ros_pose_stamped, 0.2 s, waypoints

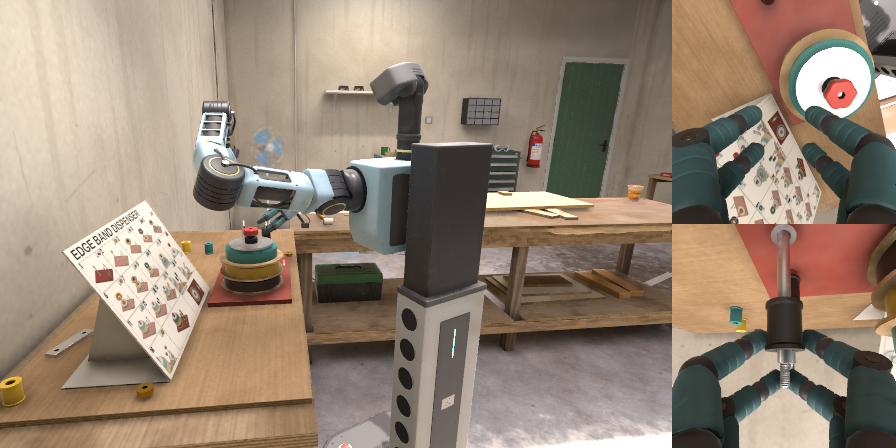R 427 273 973, 41 70 -59, -86 50 0, 24, tips 19 -19 130, 19 21 131, -19 6 126, -19 -6 126. L 321 433 1103, 0 0 -100, -75 -66 0, 34, tips 19 25 131, 19 -26 131, -19 -26 131, -19 25 131. Base. Camera -781 737 1322, 82 -51 -26, -52 -85 2
right_pose: {position: {x: 0.4274, y: 0.2729, z: 0.9725}, orientation: {x: -0.443, y: 0.773, z: 0.228, w: 0.394}}
right_gripper: {position: 0.0240}
right_thumb: {thumb_x: 0.0188, thumb_y: -0.0193, thumb_z: 0.1302}
right_index: {index_x: 0.0186, index_y: 0.0208, index_z: 0.1308}
right_middle: {middle_x: -0.0186, middle_y: 0.0063, middle_z: 0.1262}
right_ring: {ring_x: -0.0186, ring_y: -0.0064, ring_z: 0.1259}
left_pose: {position: {x: 0.3210, y: 0.4325, z: 1.1027}, orientation: {x: 0.910, y: -0.415, z: 0.001, w: 0.001}}
left_gripper: {position: 0.0341}
left_thumb: {thumb_x: 0.0188, thumb_y: 0.0246, thumb_z: 0.1308}
left_index: {index_x: 0.0186, index_y: -0.0257, index_z: 0.1310}
left_middle: {middle_x: -0.0186, middle_y: -0.0256, middle_z: 0.1307}
left_ring: {ring_x: -0.0186, ring_y: 0.0248, ring_z: 0.1313}
base: {forward: 0.0000, left: 0.0000, turn_left: 0.000}

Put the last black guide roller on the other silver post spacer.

right_pose: {position: {x: 0.4277, y: 0.2726, z: 0.9291}, orientation: {x: -0.443, y: 0.773, z: 0.228, w: 0.393}}
right_gripper: {position: 0.0089}
right_thumb: {thumb_x: 0.0188, thumb_y: -0.0060, thumb_z: 0.1255}
right_index: {index_x: 0.0186, index_y: 0.0020, index_z: 0.1235}
right_middle: {middle_x: -0.0186, middle_y: 0.0023, middle_z: 0.1246}
right_ring: {ring_x: -0.0186, ring_y: -0.0013, ring_z: 0.1236}
left_pose: {position: {x: 0.3211, y: 0.4324, z: 1.1027}, orientation: {x: 0.910, y: -0.415, z: 0.001, w: 0.001}}
left_thumb: {thumb_x: 0.0188, thumb_y: 0.0240, thumb_z: 0.1303}
left_index: {index_x: 0.0186, index_y: -0.0253, index_z: 0.1309}
left_middle: {middle_x: -0.0186, middle_y: -0.0260, middle_z: 0.1309}
left_ring: {ring_x: -0.0186, ring_y: 0.0247, ring_z: 0.1313}
